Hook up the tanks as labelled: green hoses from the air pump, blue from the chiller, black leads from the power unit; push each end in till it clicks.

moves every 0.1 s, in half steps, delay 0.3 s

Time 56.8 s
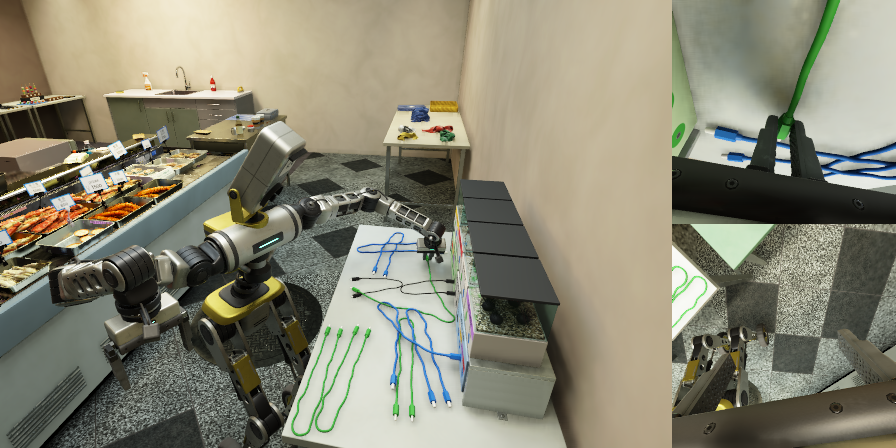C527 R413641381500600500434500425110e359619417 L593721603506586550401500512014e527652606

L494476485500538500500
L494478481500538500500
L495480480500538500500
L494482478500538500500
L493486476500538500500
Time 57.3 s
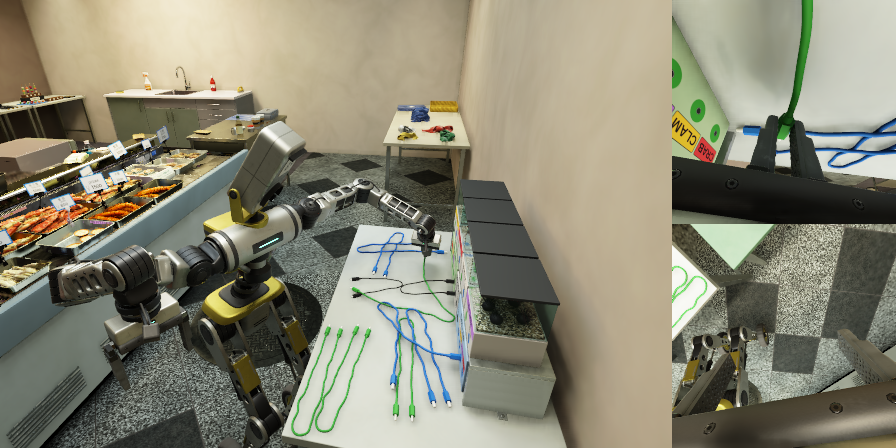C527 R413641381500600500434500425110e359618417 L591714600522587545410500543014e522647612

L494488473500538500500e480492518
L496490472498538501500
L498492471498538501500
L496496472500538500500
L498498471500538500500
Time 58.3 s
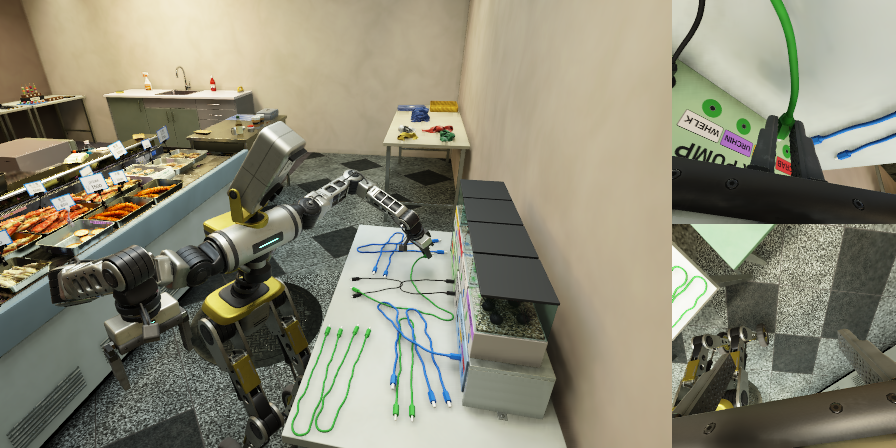C527 R413641381500600500434500425110e359619417 L589709586546587520460500592014e512640619

L510514476498538501500
L512516477498538501500
L515516478500540500500
L518516479500538500500
L526520481500530500500
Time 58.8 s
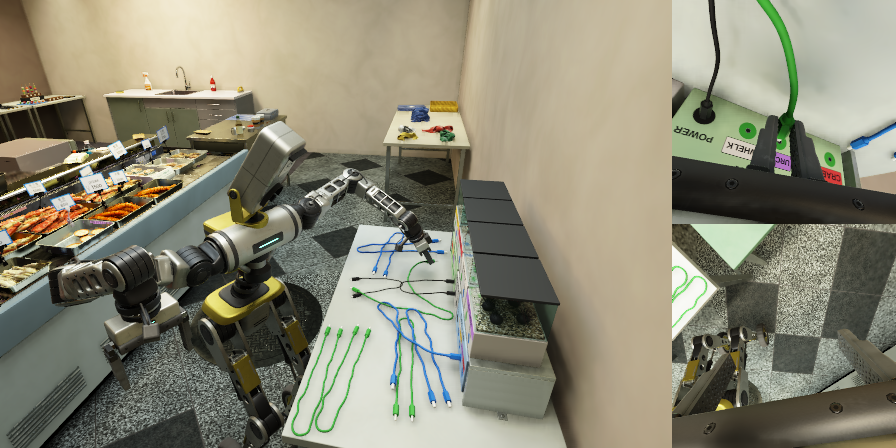C527 R413641381500600500434500425110e359619417 L592713578550587501498500600014e512639620

L535526480500520500500
L537524484500512500500
L531514490
L518504495
hold
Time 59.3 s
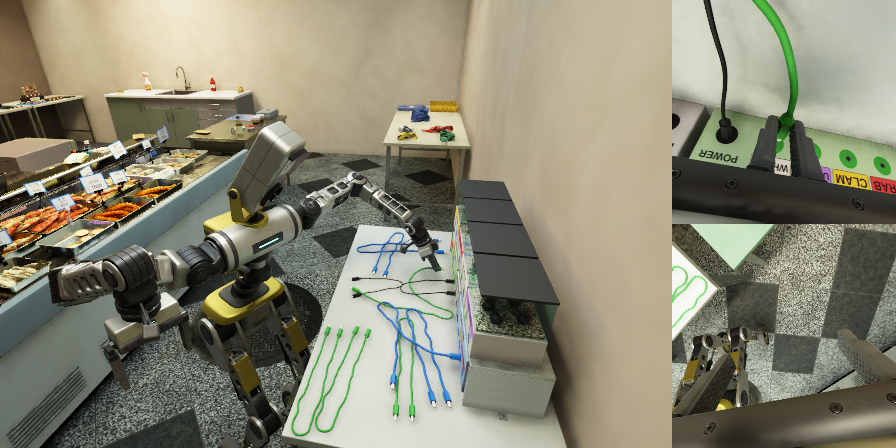C527 R413641381500600500434500425110e359619417 L599718573548587489522500598014e517643616

L500500500
hold
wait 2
L505500502499500498500
L514500501
L520502498
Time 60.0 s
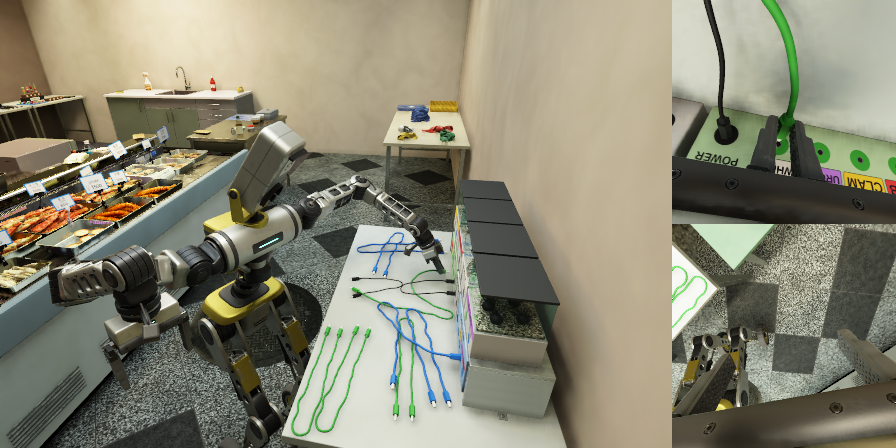C527 R413641381500600500434500425110e359619417 L601719572548587489522500597014e519644615

L524500493501500497500
L526500492
L528498493500500496500
L531498494499500494500
L534498495498498492500
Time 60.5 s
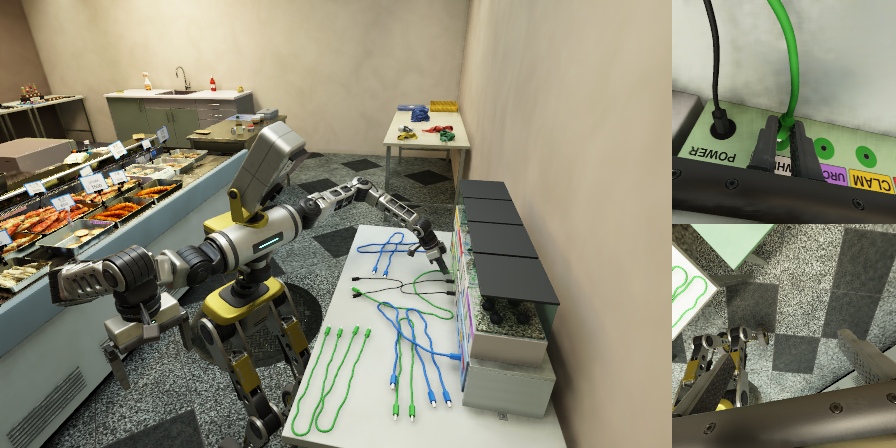C527 R413641381500600500434500425110e359619417 L606719572550586489522500597014e520646613

L540498494
L540498494498500492500
L540498494
hold
L529500495497500490500
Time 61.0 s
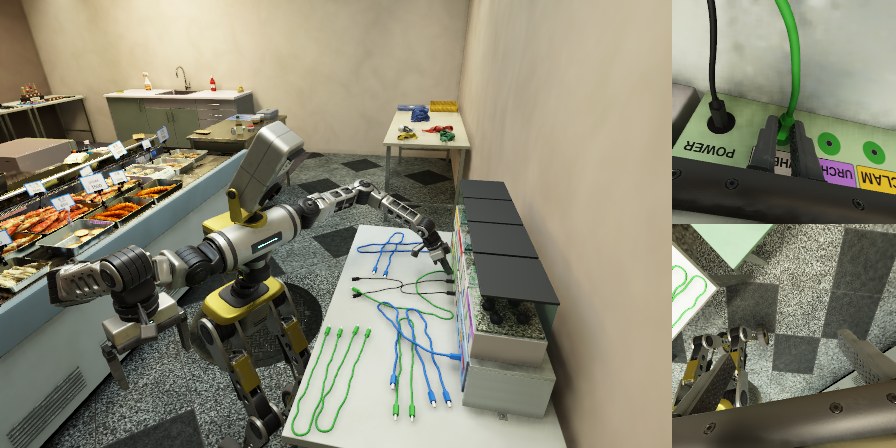C527 R412641381500600500434500425110e359618417 L609719571550586489522500598014e523648611

L519500496498500492500
L505500502500500496500
L497498502499500498500
L496498500
L496498500
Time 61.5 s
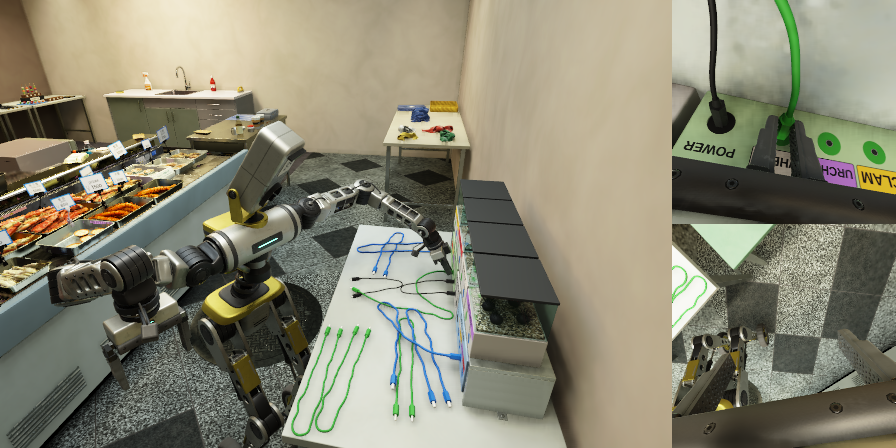C527 R412641381500600500434500425110e359619417 L609719571549586489522500598014e523648611

hold
hold
L496498500500500500518
hold
hold
hold
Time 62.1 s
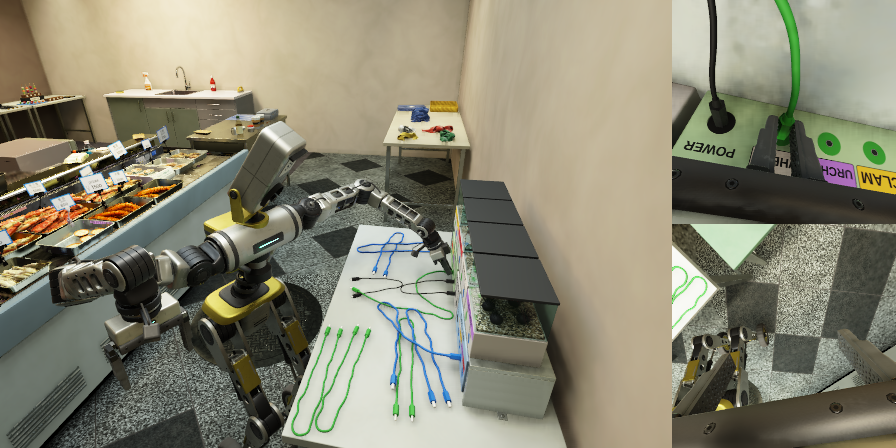C527 R413641381500600500434500425110e359618417 L609719571550586489522500598015e522647611

L492500502
L480494505
L461482508500500504500
L439468509502498512500
L425460510505494520500
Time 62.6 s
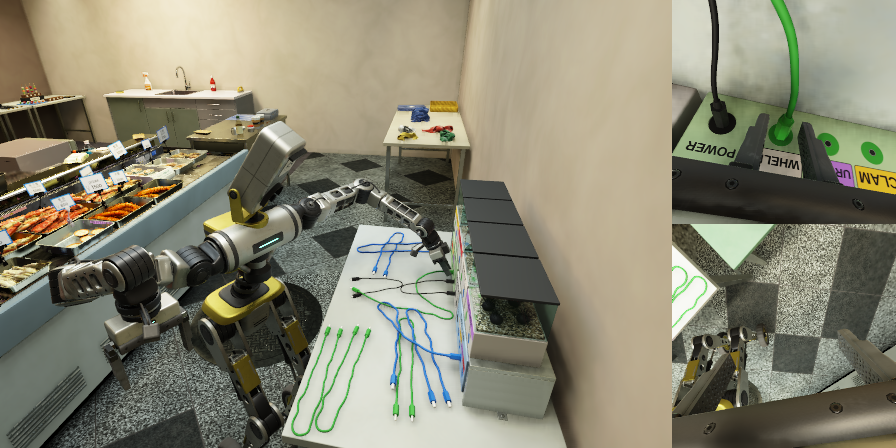C527 R413641381500600500434500425110e359619417 L607719571550586489522500598032e522647612

L426462507505492529500e478486517
L429470504506492536500e487498510
L428476502505490538500e494504506
L425478501505490538500e497502502
L425482501504490539500e497498502
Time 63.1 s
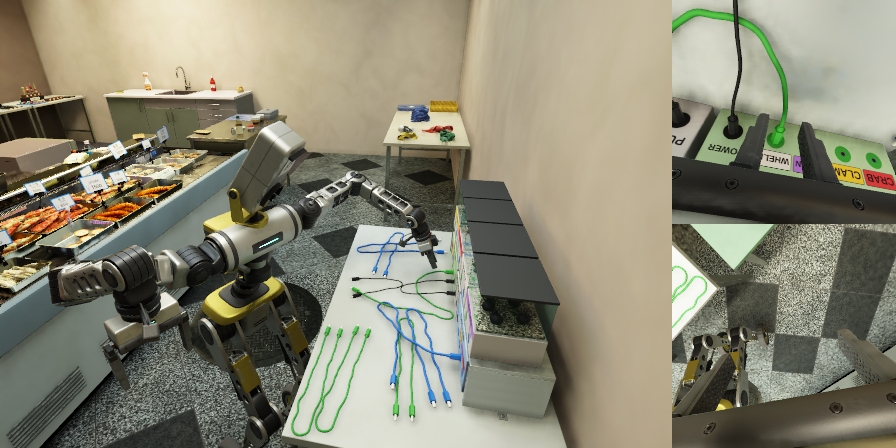C527 R413641381500600500434500425110e359618417 L592711574538592493518500598032e514641618

L424488499504490539500
L424490499503490537500
L424494499503492537500
L424496499501492538500
L423500498501490538500
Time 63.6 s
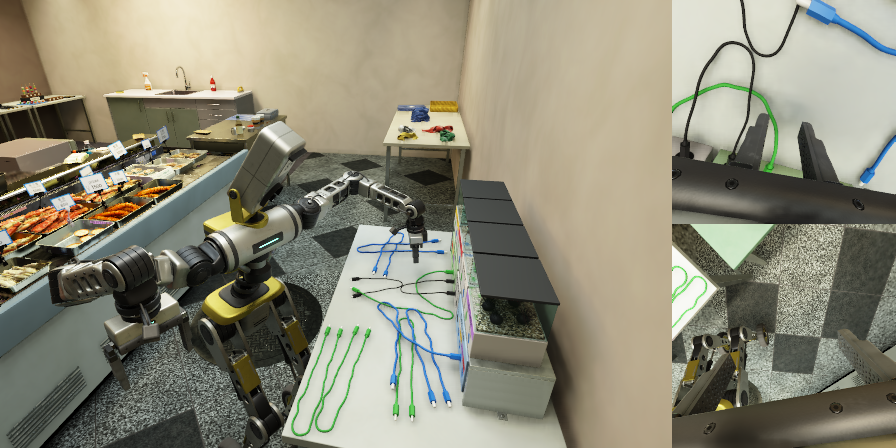C527 R413641381500600500434500425110e359619417 L570706574502600500508500600032e513641619

L423502498500490537500
L424506499500490537500
L424508499498490538500
L426510498498490538500
L426514498498490538500
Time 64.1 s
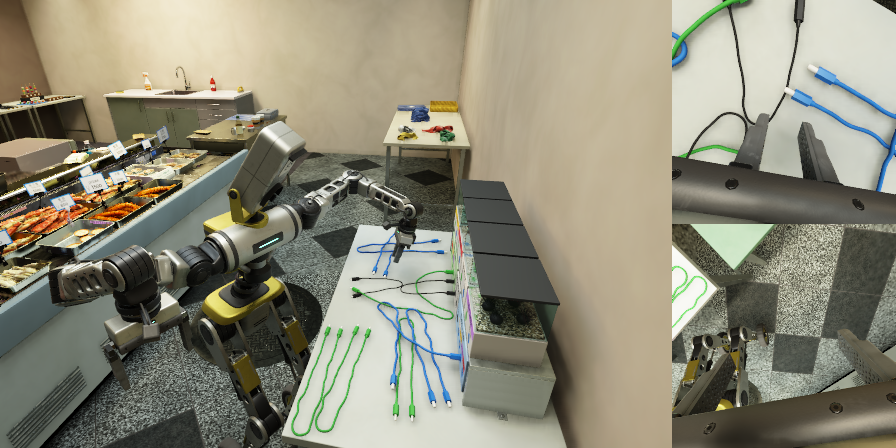C527 R413641381500600500434500425110e359619417 L551705574472596500500500600032e512640619

L426520498497492536500
L426528498496492530500
L439530498497494523500
L462530498
L483522498
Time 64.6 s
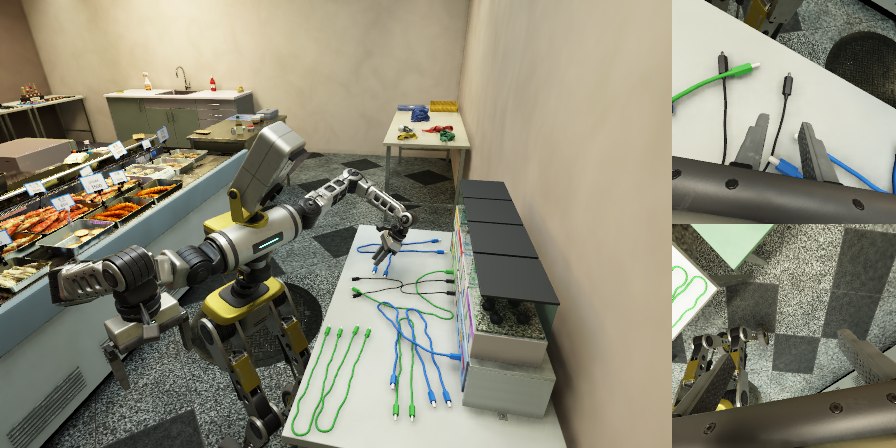C527 R413641381500600500434500425110e359619417 L531709574441581495492500600032e512639620

L493512499
hold
hold
hold
L490508499500500500497
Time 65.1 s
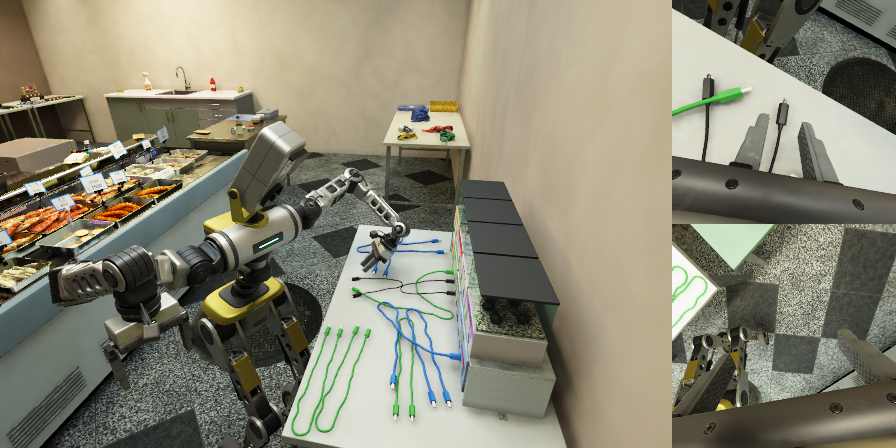C527 R413641381500600500434500425110e359619417 L522715574433574493489500599032e511639620

L478520498500498500500
L469540497
L468552495500496500500
L477548497
L490536499
L497520499
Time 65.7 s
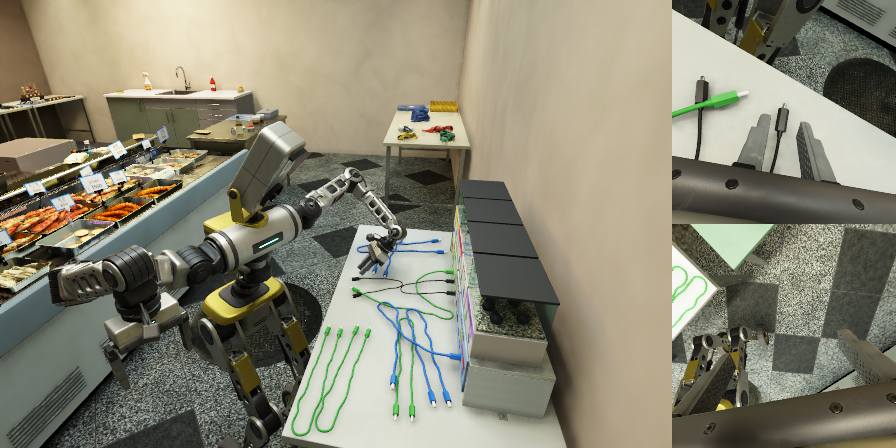C527 R413641381500600500434500425110e359619417 L518719574434574492488500599029e511638620

hold
hold
L500502500500500500471
hold
hold
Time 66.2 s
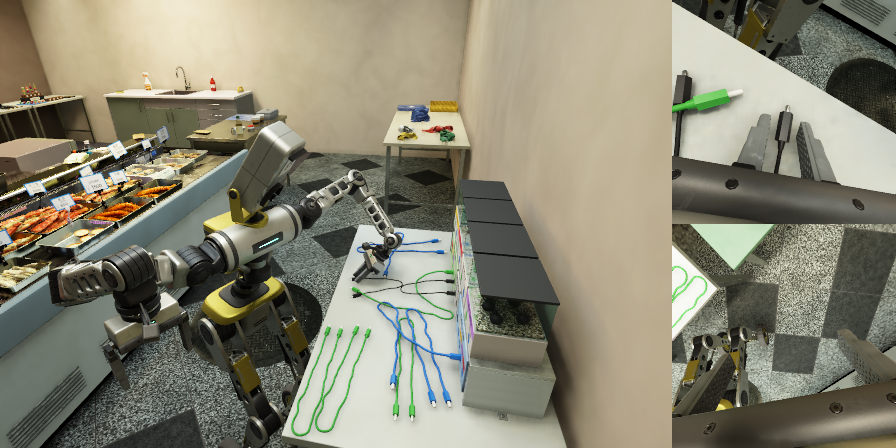C527 R413641381500600500434500425110e359618417 L514727573434574491487500599029e514640619

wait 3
L503488496
L505470493500498500500
L517454481500488500500
L526448469500476500500
L529458465500466500500e486496508
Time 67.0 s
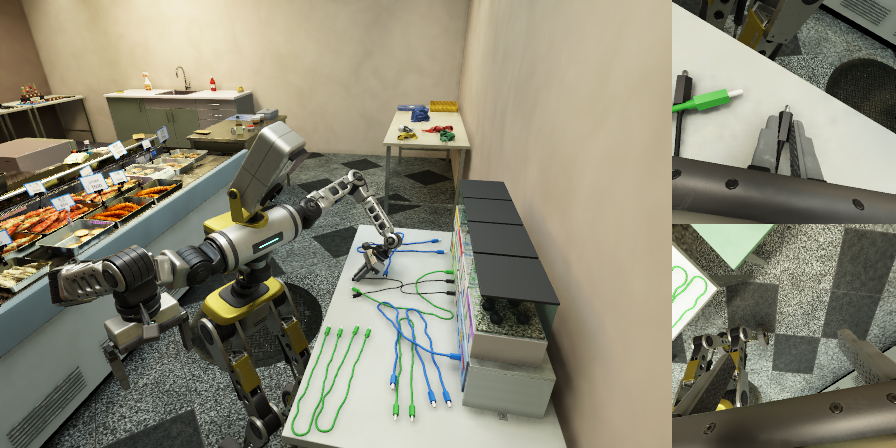C527 R413641381500600500434500425110e359619417 L515726573433574491487500599013e513640619

L528472468500462500500e486498508
L528480468498460501500e488496507
L528482468498460501500e490496506
L526484469500460500500e488496507
L527486471500460500500
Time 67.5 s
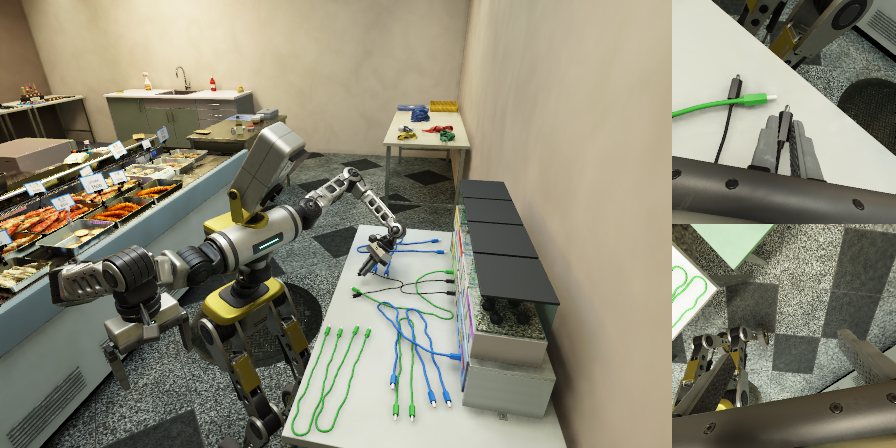C527 R413641381500600500434500425110e359619417 L521716566437574477465500594013e510638621

L528488468500460500500
L530490467500460500500
L528492468500462500500
L528492468499462498500
L530494467499460498500
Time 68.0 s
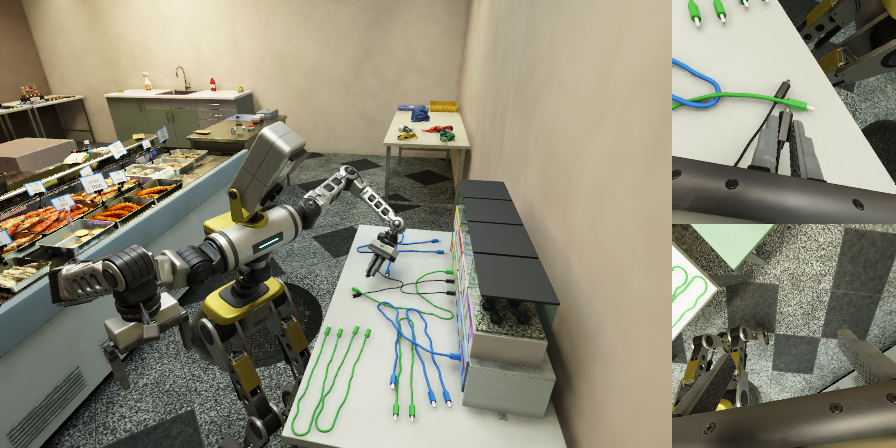C527 R413641381500600500434500425110e359619417 L528712557450574455433500574013e507637623

L530494467500460500500
L528496468500462500500
L531496469500462500500
L531496469500460500500
L531496469500460500500
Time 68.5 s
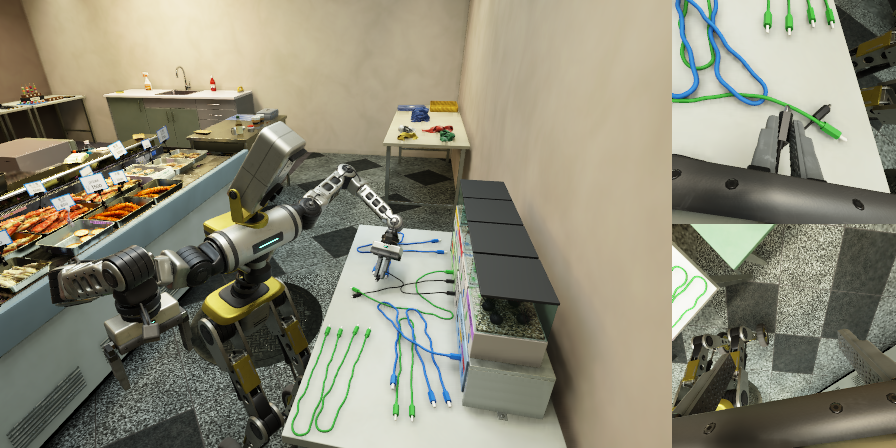C527 R413641381500600500434500425110e359619417 L536710548469574440411500546013e505635623

L528498468500460500500
L530498467500460500500
L531500469500460500500
L531500469502462499500
L531502469502462499500e519494489
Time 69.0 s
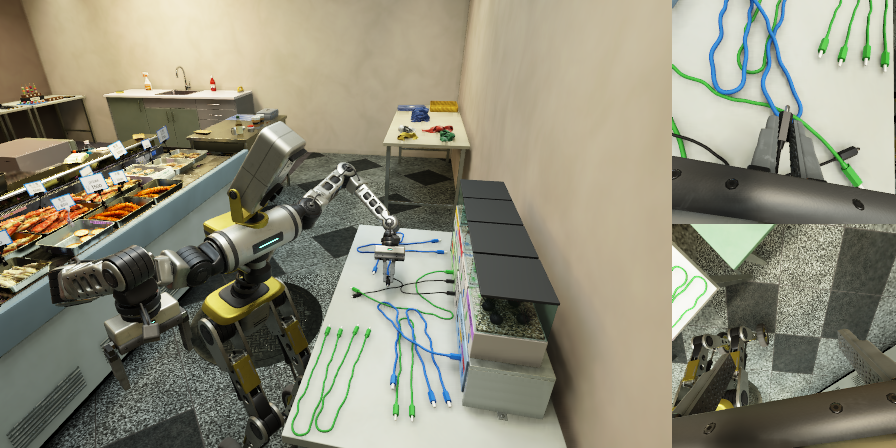C527 R413641381500600500434500425110e359619417 L544709539495574433400499507013e505633623

L532502471500460500500
L528500473498464501500
L523502476500468500500
L523502476500468500500
L526504474500464500500
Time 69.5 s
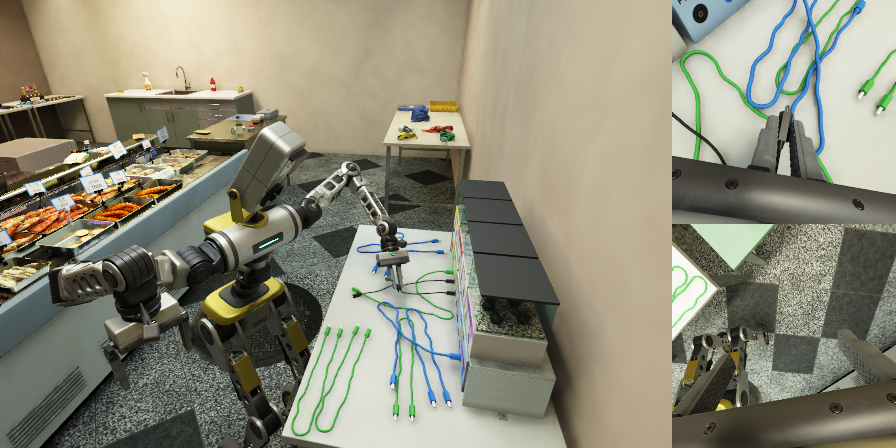C527 R413641381500600500434500425110e359619417 L552709531517575436403500475013e510632620

L533504472500460500500
L536504470500458500500
L536504470499458498500
L535504473499460498500
L533504472500460500500
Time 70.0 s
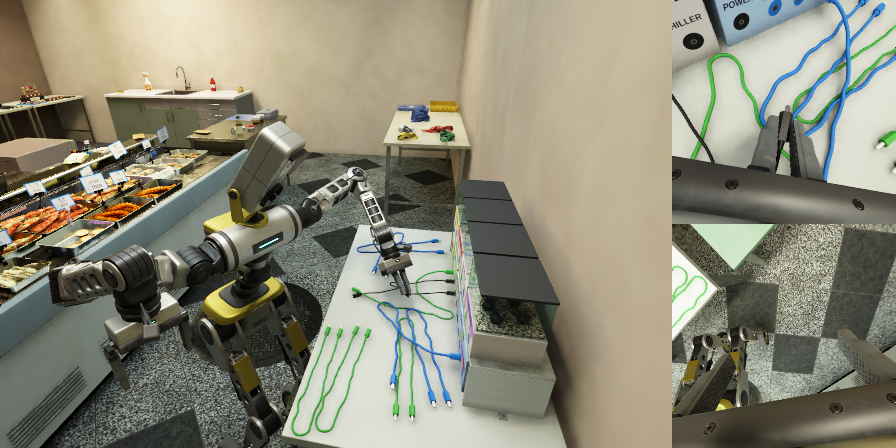C527 R413641381500600500434500425110e359619417 L558710524535575444415500447013e516638616

L533506472500460500500
L534508471500460500500
L534510474500460500500e535554444
L535512473500460500500e535544436
L541514470500460500500e534542430
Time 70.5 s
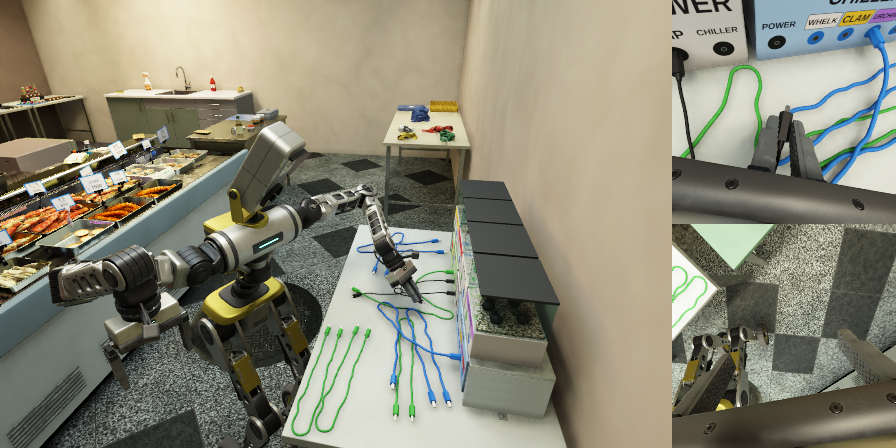C527 R413641381500600500434500425110e359619417 L567711516554574460441500420013e526653607

L547516469500466500500
L552522471502476499500
L551522476500488500500
L543516483500496500500
L529510490
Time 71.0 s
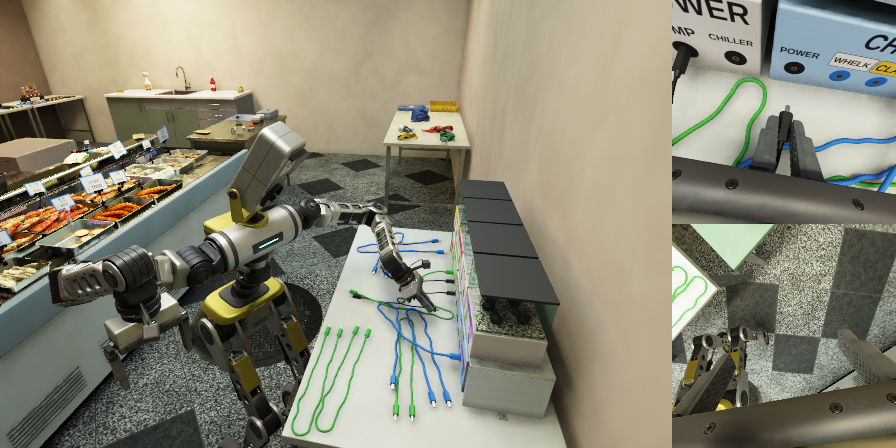C527 R413641381500600500434500425110e359619417 L578715508564575481472500404013e535666590

L513506495
hold
L500500500
hold
hold
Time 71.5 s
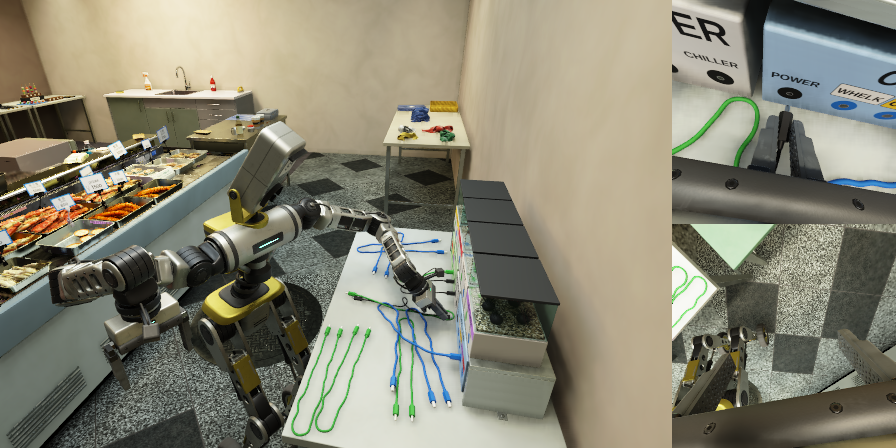C527 R413641381500600500434500425110e359619417 L587719504565575485478500402013e536670582

L505500502499500498500
L513500499498500497500
L520502498
L520502495
L522500494501500497500
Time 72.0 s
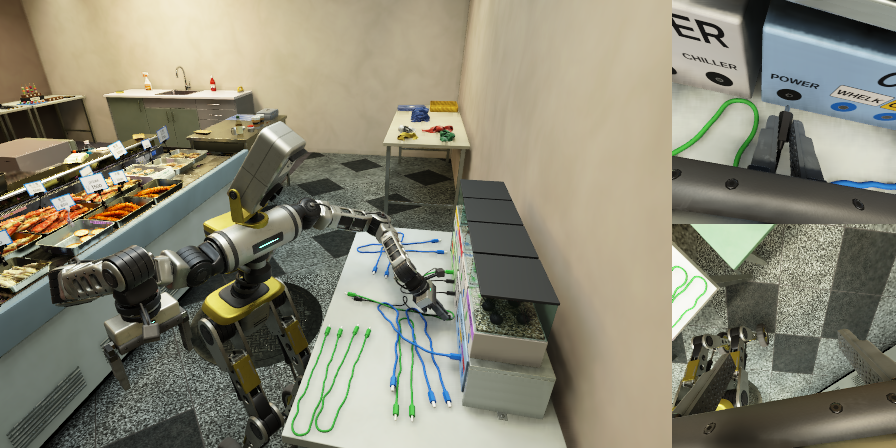C527 R413641381500600500434500425110e359619417 L588719504566574485478500402013e536670582

L525498495500500496500
L531498494499500494500
L534500495499500494500
L534500495
L540500494498500492500
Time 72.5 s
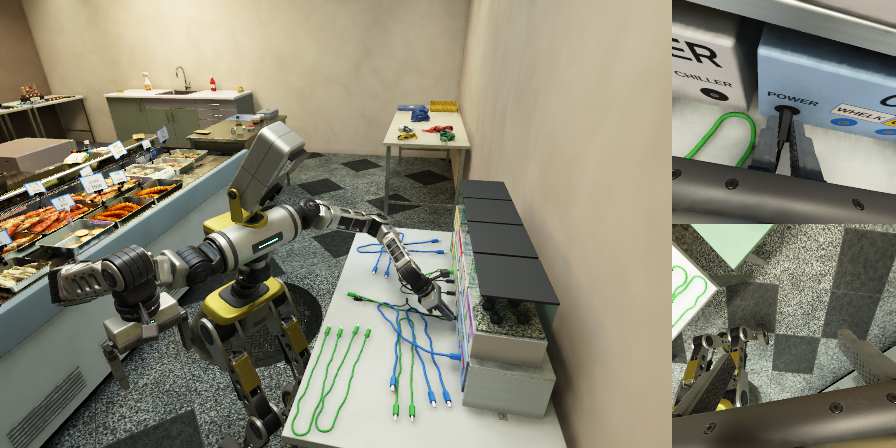C527 R412641381500600500434500425110e359619417 L593719503567573485478500402013e537670580

L541500495
L538500495
L529500498496500493500
L516500500497500495500
L505500502498500497500
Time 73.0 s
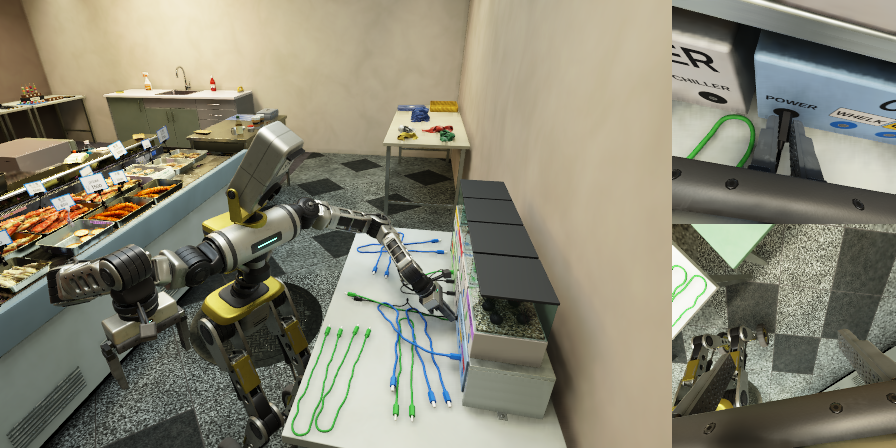C527 R412641381500600500434500425110e359619417 L593719503566574486478501402013e537671579

L497500502500500500500
L495500503
hold
hold
L495500503500500500519
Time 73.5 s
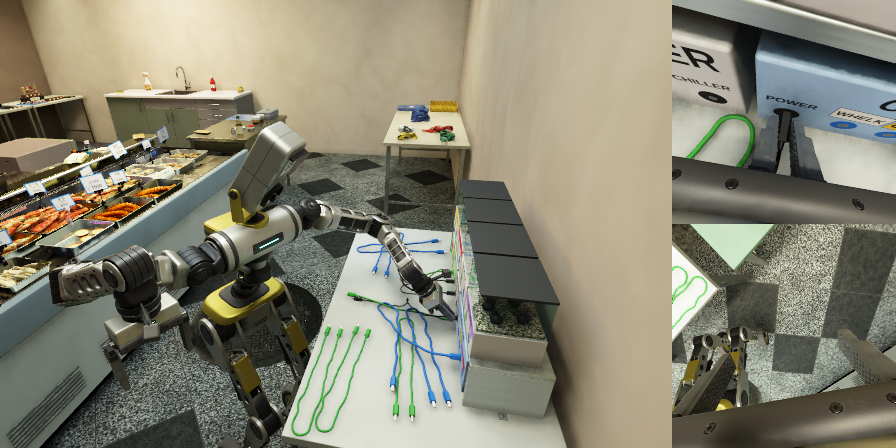C527 R413641381500600500434500425110e359619417 L593719503566573485478500403013e537670580

hold
L495500503
hold
L498500501
L486496503
L470488508500502500500
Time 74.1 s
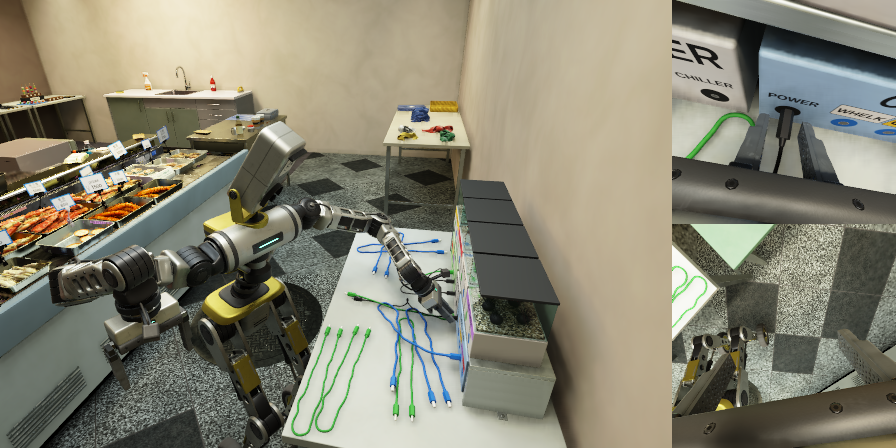C527 R413641381500600500434500425110e359619417 L592719503566573484478500403032e537670581

L456478511500512500500
L450472512500522500500
L459474512500532500500
L469482510501536502500
L474486510501538502500
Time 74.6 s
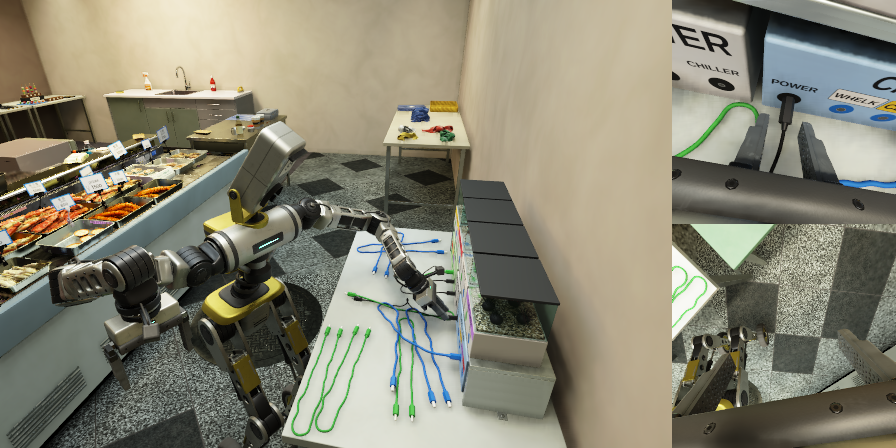C527 R413641381500600500434500425110e359619417 L585715505565573481472500404032e535667588

L475486509500540500500
L475486509500540500500
L475488509500538500500
L476490511500538500500
L475490512500538500500
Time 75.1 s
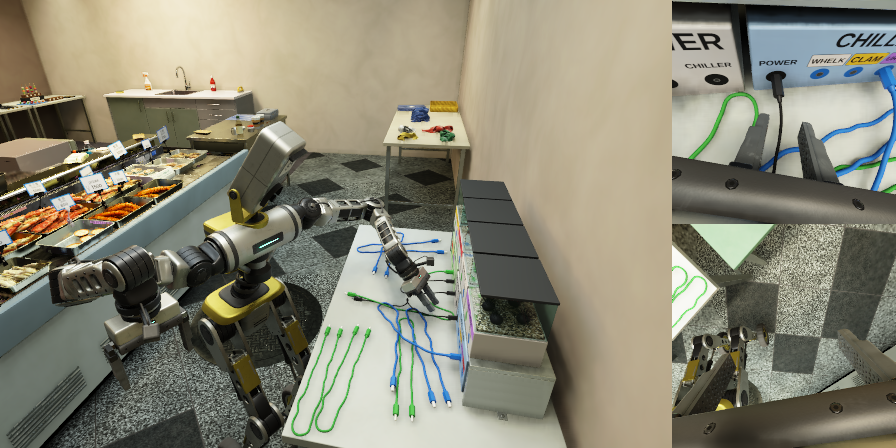C527 R413641381500600500434500425110e359619417 L578711508556574462444500417032e531660598

L475490512500538500500
L473492513501540502500
L476494514501540502500
L476492514500540500500
L473494513500540500500
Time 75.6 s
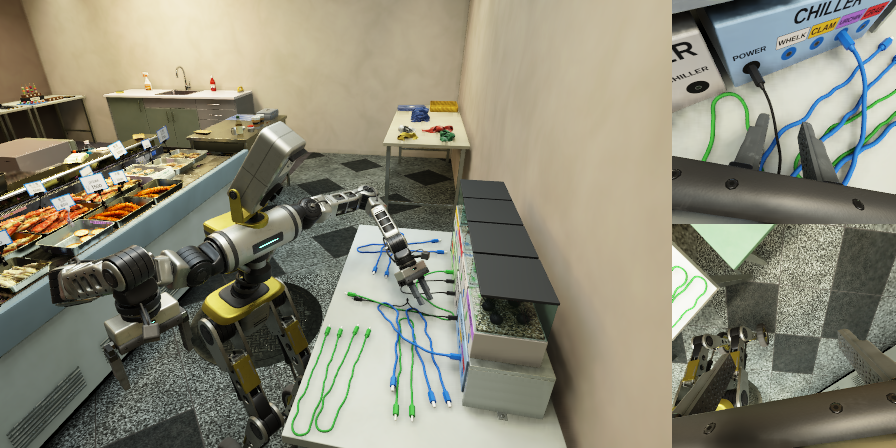C527 R413641381500600500434500425110e359619417 L571708511540573445419500441032e526651607

L473494513500540500500
L474494510500540500500
L475494512500540500500
L473496513500540500500
L473496513500540500500
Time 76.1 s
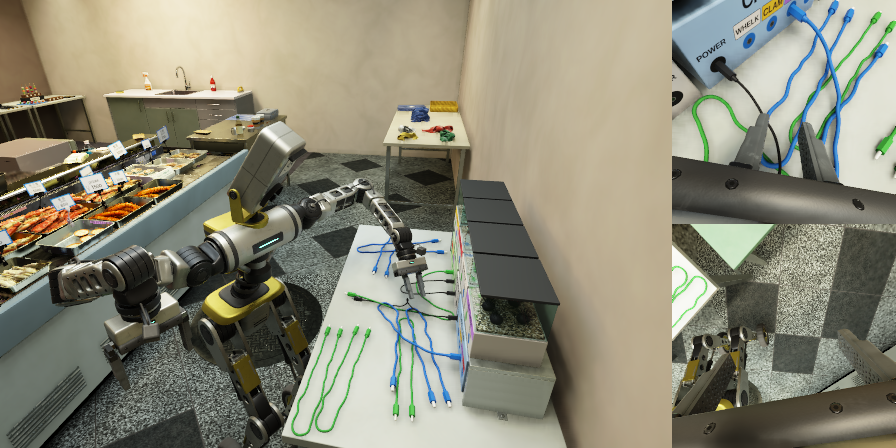C527 R413641381500600500434500425110e359619417 L564706515515574434403500477032e522646612

L473498513500540500500
L473498513500540500500
L473498513500538500500
L473498513500538500500
L474500515500540500500
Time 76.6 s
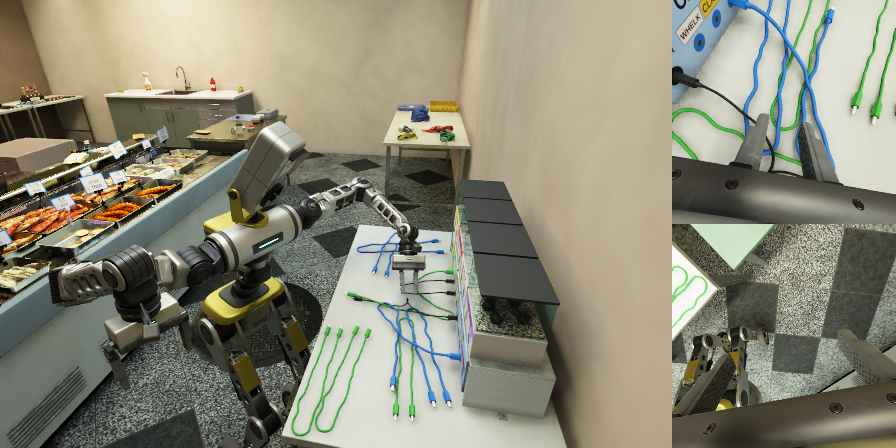C527 R413641381500600500434500425110e359619417 L557705519491574433401500513032e522646612

L474500515500540500500
L474502515500538500500
L474502515500538500500
L474502515500538500500
L476502514500538500500
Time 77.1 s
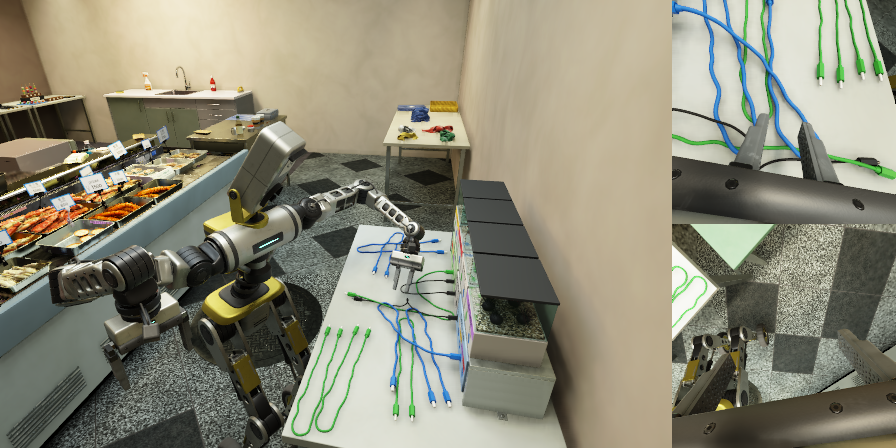C527 R413641381500600500434500425110e359619417 L550705522470574440410500544032e523648611

L476502514502538499500
L474502515502540499500
L474504515500540500500e515508482
L474506515500538500500
L476506514500538500500
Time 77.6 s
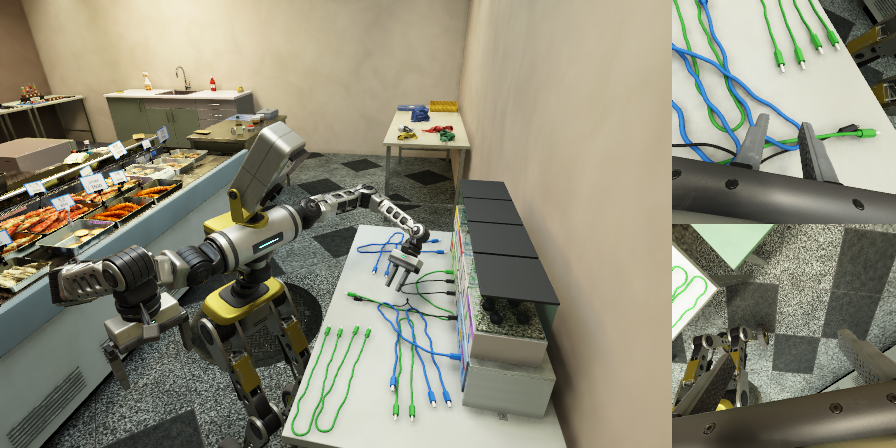C527 R413641381500600500434500425110e359619417 L543705526451574454431500573032e526651607

L474506515500538500500
L476504514500538500500
L474506515500538500500
L473508513500538500500
L474508515502538499500
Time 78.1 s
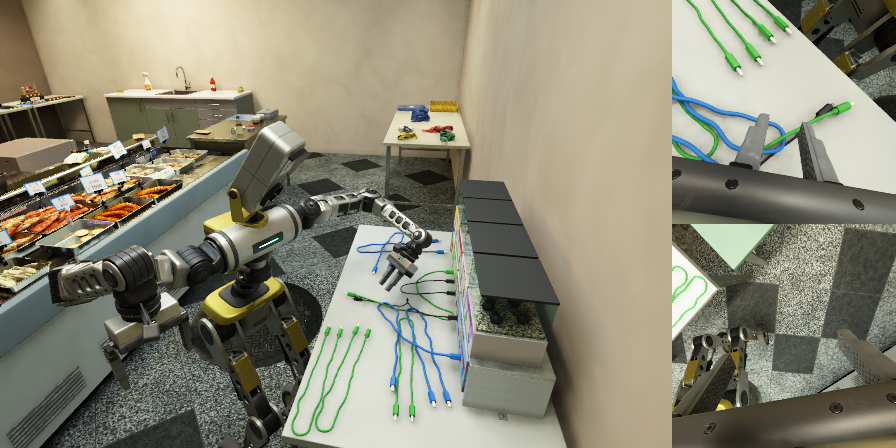C527 R413641381500600500434500425110e359619417 L536706531437574476465500594032e530654602

L476510514502540499500
L474512515500538500500
L470516517501536502500
L468522520501534502500
L474528515500522500500
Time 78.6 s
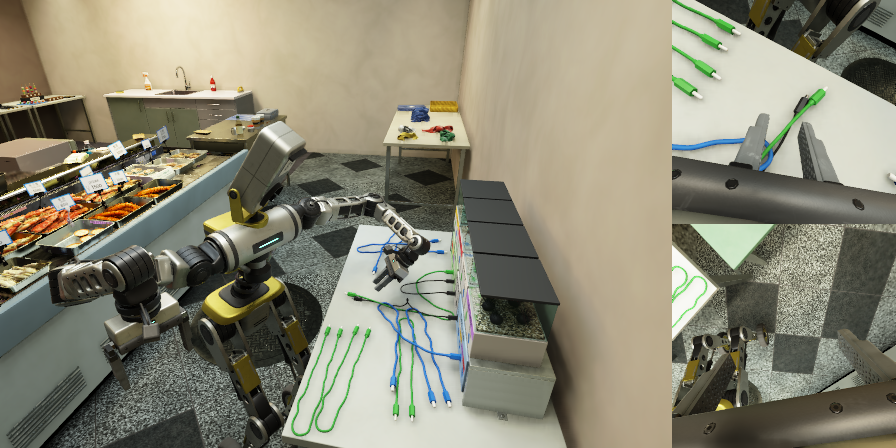C527 R413641381500600500434500425110e359619417 L530708534433575498497500600032e532657598

L483526510500510500500
L491516505
hold
hold
L500500500500500500497
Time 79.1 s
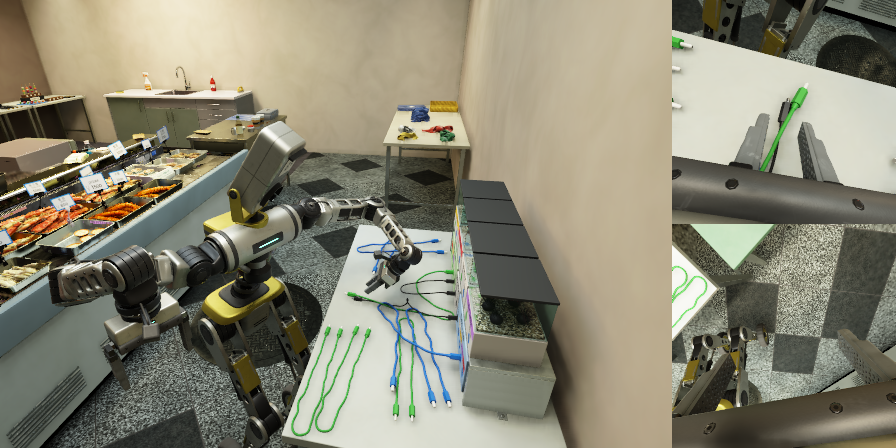C527 R413641381500600500434500425110e359619417 L523715538434574514521500598032e533660596

L493502504500502500500
L484506509500508500500
L475512516500516500500
L466518521500526500500
L461524524500530500500
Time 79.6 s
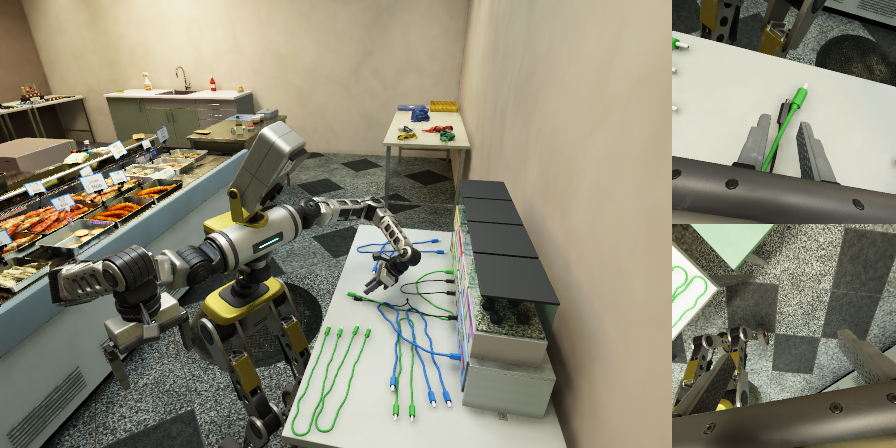C527 R413641381500600500434500425110e359618417 L522715539434574515522500598029e532660596

L461526524500532500500
L468530520500526500500
L475534516500520500500
L484532509
L493526504500504500500e503502494
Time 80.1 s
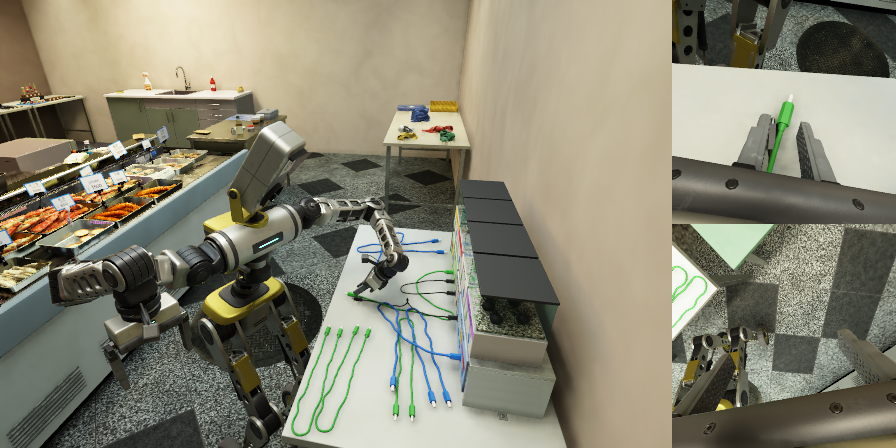C527 R413641381500600500434500425110e359619417 L513720544439574529543500590029e532661597

L498514501
hold
L500502500
L500502500500500500471
hold
